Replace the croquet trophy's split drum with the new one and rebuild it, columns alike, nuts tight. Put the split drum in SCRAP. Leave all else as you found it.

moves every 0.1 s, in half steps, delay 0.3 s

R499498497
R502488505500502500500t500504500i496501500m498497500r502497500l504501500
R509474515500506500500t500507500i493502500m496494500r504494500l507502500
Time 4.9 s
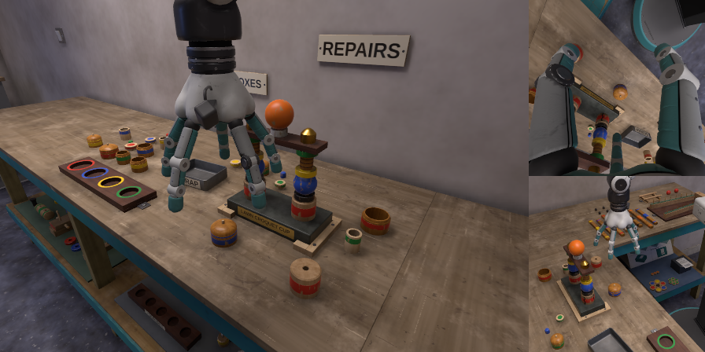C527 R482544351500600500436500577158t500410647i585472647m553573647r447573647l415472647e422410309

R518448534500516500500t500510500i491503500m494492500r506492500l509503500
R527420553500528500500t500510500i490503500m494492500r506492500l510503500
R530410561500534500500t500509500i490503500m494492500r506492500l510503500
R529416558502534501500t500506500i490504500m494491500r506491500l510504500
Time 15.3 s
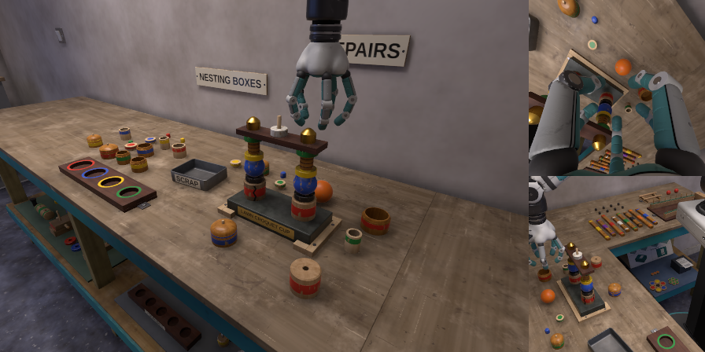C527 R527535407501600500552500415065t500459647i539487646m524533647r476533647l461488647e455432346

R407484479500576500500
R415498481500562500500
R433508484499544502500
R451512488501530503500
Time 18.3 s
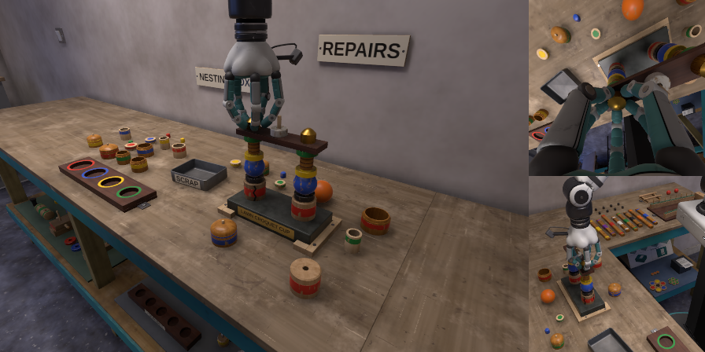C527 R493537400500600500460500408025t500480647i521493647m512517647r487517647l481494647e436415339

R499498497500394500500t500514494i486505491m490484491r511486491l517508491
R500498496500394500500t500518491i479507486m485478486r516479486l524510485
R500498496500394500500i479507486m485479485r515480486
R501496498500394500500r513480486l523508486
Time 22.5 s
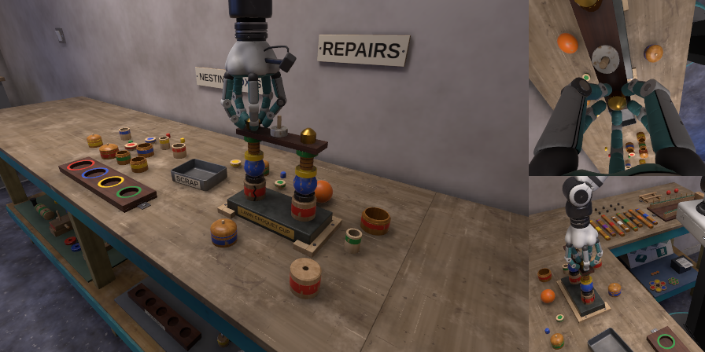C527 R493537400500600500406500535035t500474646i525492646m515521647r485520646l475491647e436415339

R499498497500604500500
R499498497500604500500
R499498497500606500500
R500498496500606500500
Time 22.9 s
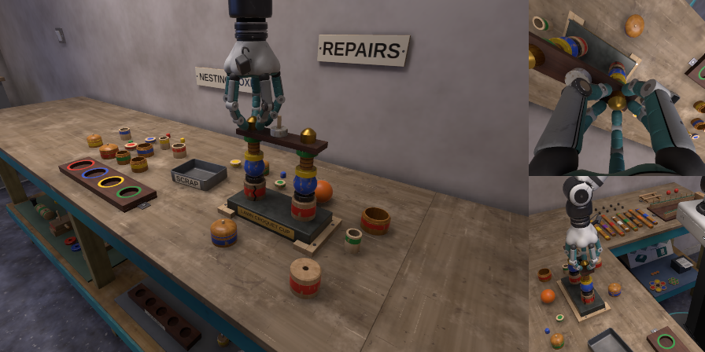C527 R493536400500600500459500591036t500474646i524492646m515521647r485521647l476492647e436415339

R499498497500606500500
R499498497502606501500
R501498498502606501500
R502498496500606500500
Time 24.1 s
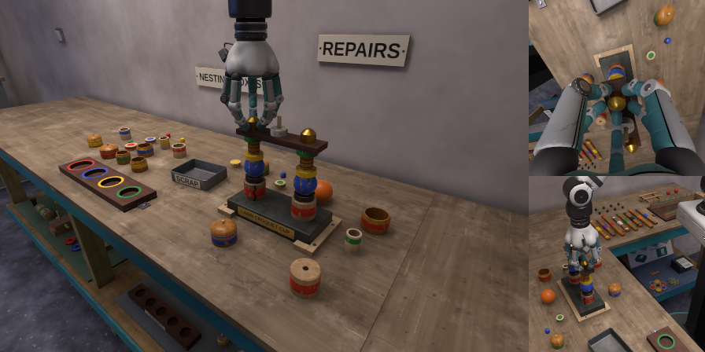C527 R493537400500600500592500462036t500474646i524492646m515521647r485521647l476492647e436415339

R499498497500606500500
R499498497500606500500
R499498497500606500500
R500498496500606500500
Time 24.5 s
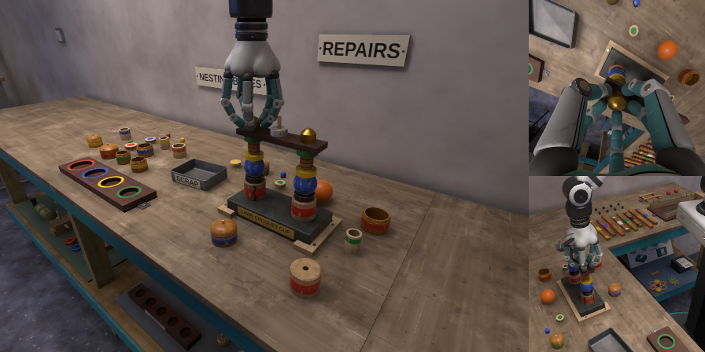C527 R493537400500600500537500407036t500474646i524492646m515521647r485521647l476492647e436415339

R500498496500592500500
R499498497500552500500
hold
R499498497501502498500
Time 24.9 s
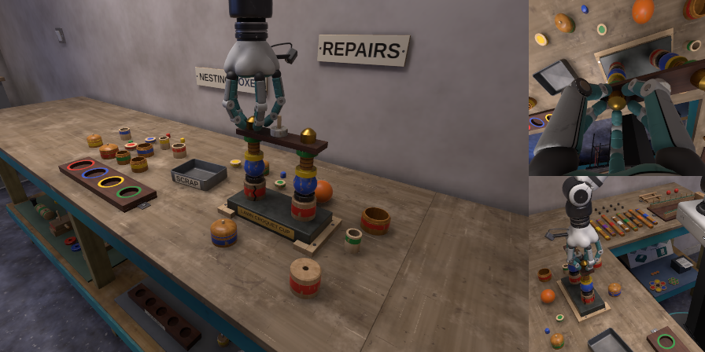C527 R493537400500600500461500408036t500474646i524492646m515521647r485521647l476492647e436415339

hold
hold
R502498496500498500500t500502500i498501500m498497500r501498500l503501500
R502498496500496500500t500505500i496501500m496495500r503496500l505502500
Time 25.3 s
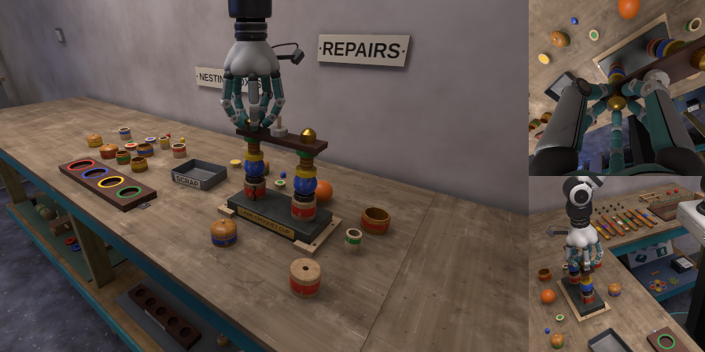C527 R493537400500600500447500415036t500474646i524492646m515521647r485521647l476492647e436415339

R499498497500494500500i496501500l505502500
R499498497500488500500t500505500i496501500m496495499r503496500l505502500
R499498497500454500500t500505500i496502500m496495499r503496500l506502500
R499498497500416500500i496502500m499499499r503496500l501500499
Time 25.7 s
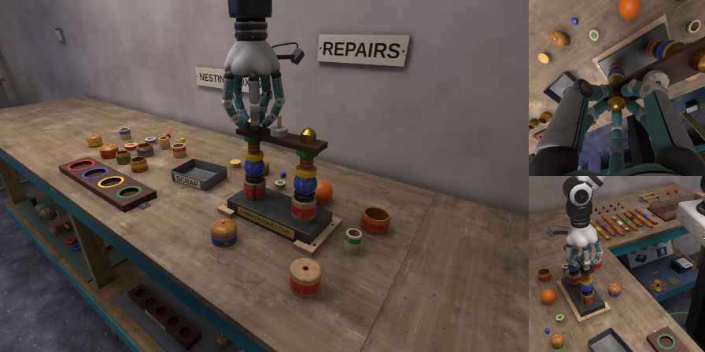C527 R493536400500600500449500414029t500477646i522493646m513518647r486519647l479493647e436415339

R499498497500398500500t500499500i498501500r500500499
R502500496500394500500t500504498i494501497m496493496r504495497l508503496
R502500496500394500500t500508495i489503493m492488493r508490493l514505493
R499498497500394500500t500512494i485504491m490485491r511487491l517506491
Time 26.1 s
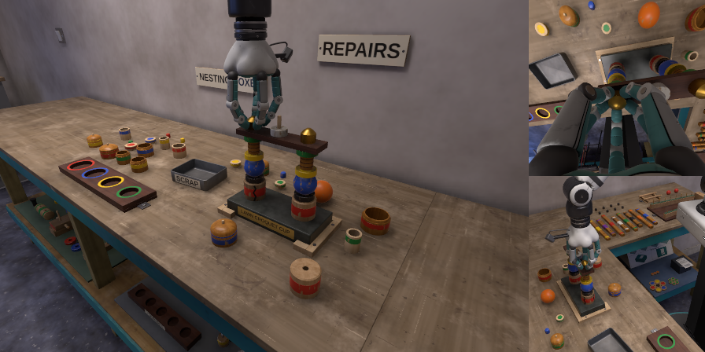C527 R493536400500600500490500400024t500480647i520494647m512517648r488516648l481494647e436415339

R499498497500394500500i486504492
R501498498500394500500
R501496498502396501500
R501496498502396501500
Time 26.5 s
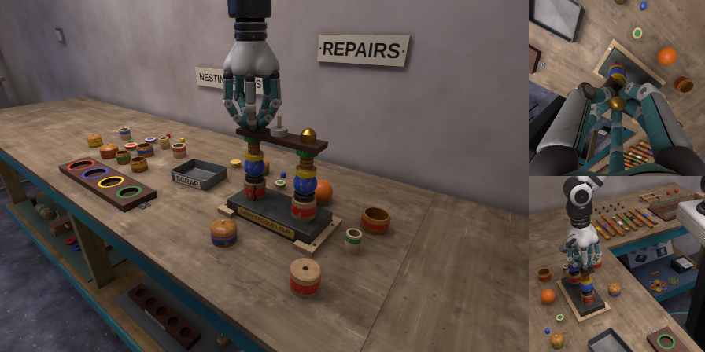C527 R493537400500600500564500423022t500481646i518494646m511516647r489515646l483494647e436415339

R501498498500394500500
R501496498500394500500
R499496497500394500500
R499498497500394500500
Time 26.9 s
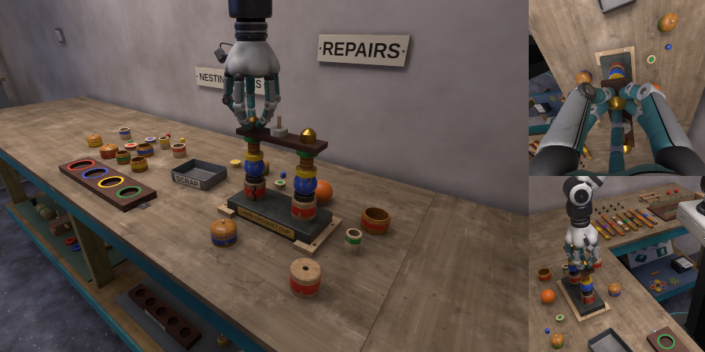C527 R493537400500600500600500491022t500481646i518494646m511515646r489515646l482494647e436415339

R499496497500394500500
R499496497500394500500
R499498497500394500500
R499496497500394500500
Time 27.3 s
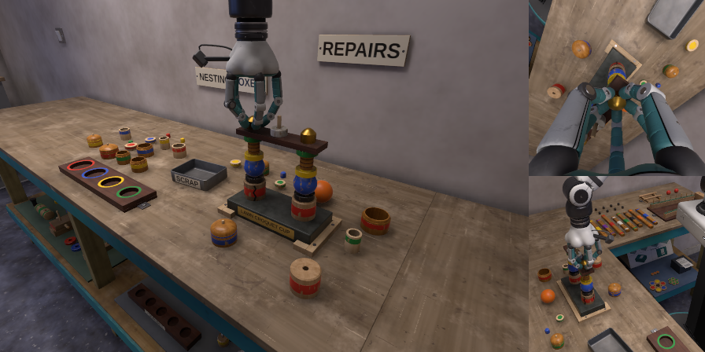C527 R493536400500600500576500565022t500481646i518494646m511515646r489515646l483494647e436415339

R499496497502396501500
R499498497502396501500
R499496497500394500500
R499496497500394500500
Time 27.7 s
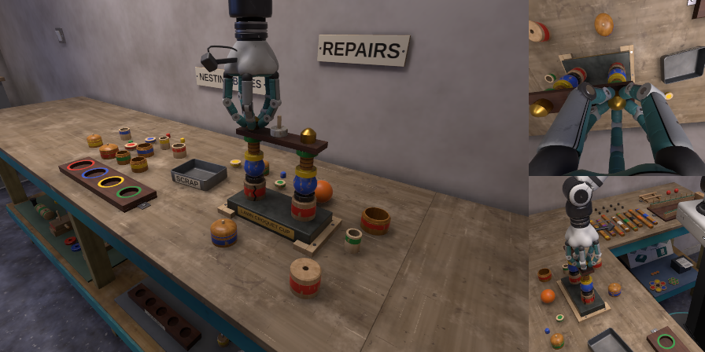C527 R493536400500600500506500600021t500481646i518494646m511515646r489515646l482494647e436415339

R499498497500394500500
R499496497500394500500
R499496497500394500500
R499496497500394500500
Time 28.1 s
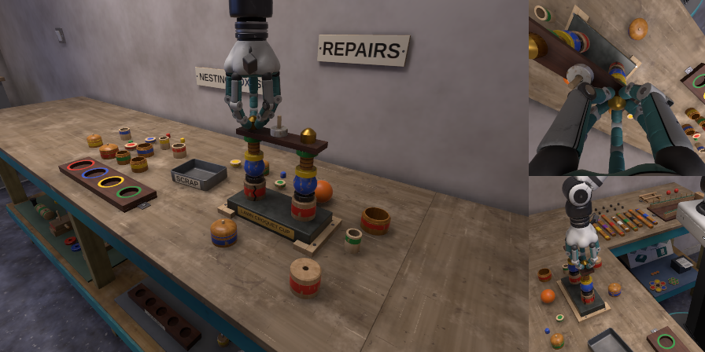C527 R493536400500600500434500575021t500481646i518494646m511515647r489515646l483494647e436415339

R499496497502394501500
R499496497502394501500
R500496496501396498500
R499496497501422498500
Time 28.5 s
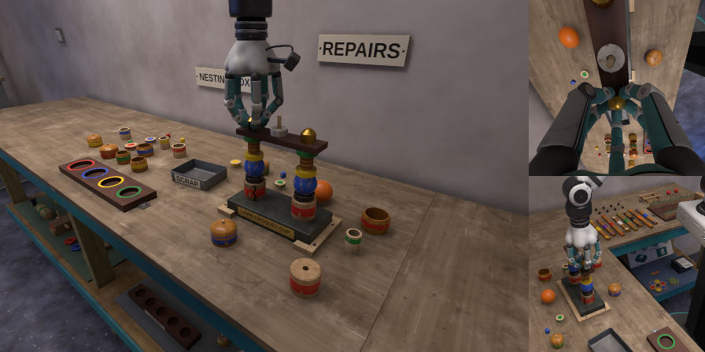C527 R493536400500600499400500505021t500481646i518494646m511515647r489515646l483494647e436415339

R499496497500464500500
Rt500511494m490487492r508488492l515506492
hold
hold
